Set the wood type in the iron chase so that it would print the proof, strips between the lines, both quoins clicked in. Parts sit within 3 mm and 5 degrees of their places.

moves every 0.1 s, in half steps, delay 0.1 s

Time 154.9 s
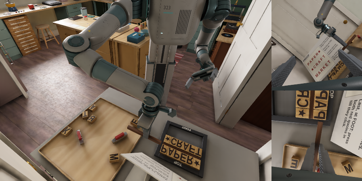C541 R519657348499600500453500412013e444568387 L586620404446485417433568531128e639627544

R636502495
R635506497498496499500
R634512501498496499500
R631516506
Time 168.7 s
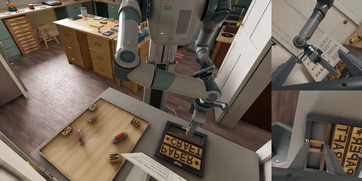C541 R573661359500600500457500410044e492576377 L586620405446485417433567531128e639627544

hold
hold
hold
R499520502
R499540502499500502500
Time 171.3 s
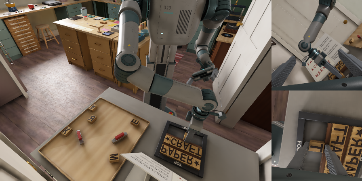C541 R571669354499600500457500410049e492580378 L586620405446485417433568531128e639627544

R488462505500494500500
R472452511500484500500
R442448522500466500500
R409450532500446500500
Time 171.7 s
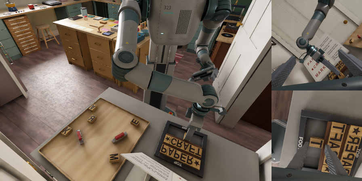C541 R569663355499600500462500408049e490577377 L586620404446485417433567531128e639627544

R379462542500428500500
R361474548502416501500
R352488551502412501500
R347500552504408501500e359468539
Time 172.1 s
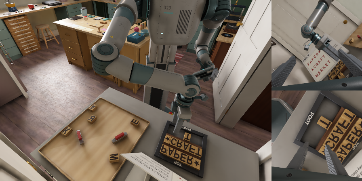C541 R550657361500600499501499400049e472570377 L586620405446485417433568531128e639627544

R349510553502408501500e363466546
R349520555502408501500e367472556
R351528553502410501500
R356530551501412502500
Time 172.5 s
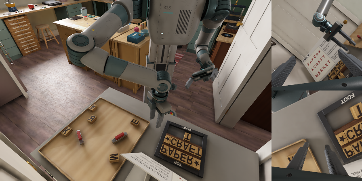C541 R525659369500600499550499414049e449565384 L586620405446485417433568531128e639627544

R374528545501424502500
R401522536501440502500
R436514524502460501500
R465508514502478501500
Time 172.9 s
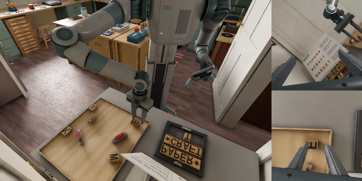C541 R505663376500600499581500441049e431563395 L586620405446485417433568531128e639627544

hold
hold
hold
hold
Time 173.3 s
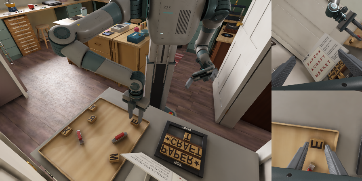C541 R502664376500600500585500447049e427563398 L586620404446485417433568531128e639627544

hold
hold
R501498502
R503498503
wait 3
R499504502500500500507
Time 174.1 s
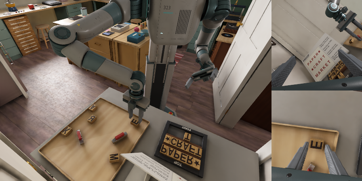C541 R502664377500600500585500447049e428563397 L586620405446485417433568531128e639627544

R499512502
R499526502
R501534502
R501528502
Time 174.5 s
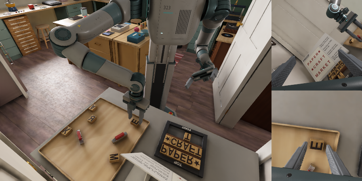C541 R502667377500600500585500447056e428564397 L586620405446485417433568531128e639627544

hold
hold
hold
R499498502
hold
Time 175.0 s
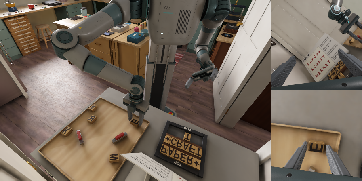C541 R502670377500600500585500447056e429566397 L586620405446485417433568531128e639627544

R499498502500500500481
hold
hold
hold
R502488501
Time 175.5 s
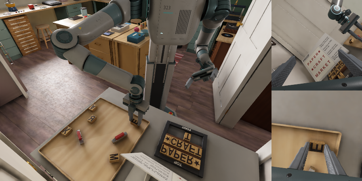C541 R502670377500600500585500447044e428566398 L586620405446485417433568531128e639627544

R502472501
R511454499498506499490e502472492
R529442493498520499500
R562442484499542502500
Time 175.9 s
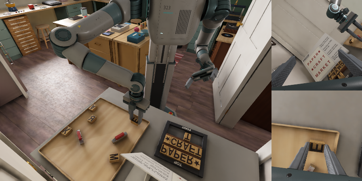C541 R503665376500600500584500445044e428564397 L586620405446485417433568531128e639627544

R600448473500566500500
R632462463500586500500
R652478458500600500500
R661494456500608500500e642540434
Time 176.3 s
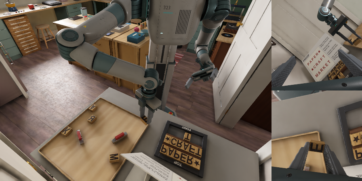C541 R519657372500600500558500418044e438563390 L586620404446485417433568531128e639627544

R665508457498612499500e650544443
R663516457498610499500e653546454
R658520459496606499500
R638518462496594499500
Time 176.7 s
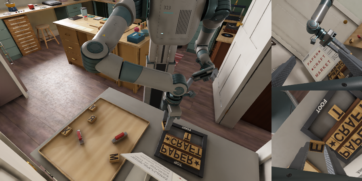C541 R545659364499600501499501400044e462570380 L586620404446485417433568531128e639627544

R607514471496574499500
R569510481496550499500
R536504491
R513502497499512498500
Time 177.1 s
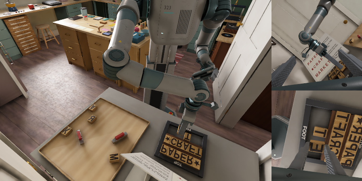C541 R563661360499600500460500408044e481576377 L586620404446485417433567531128e639627544

hold
hold
hold
hold
hold
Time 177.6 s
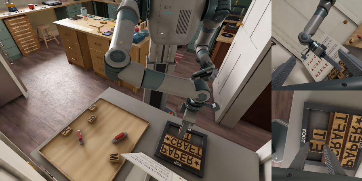C541 R564662359500600500457500410044e483577377 L586620405446485417433568531128e639627544

R498498501
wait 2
R496518501
R494536500
R496542501
R498534499
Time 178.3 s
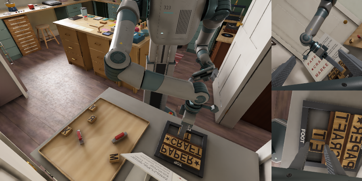C541 R563665359500600500457500410044e483578378 L586620405446485417433568531128e639627544

R505522495
R511510490
R520504487
R527500484
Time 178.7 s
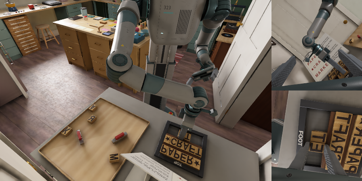C541 R564669358500600500457500410044e484581378 L586620405446485417433568531128e639627544

R527500484
R526498486
R522500489
R515500492498500499500
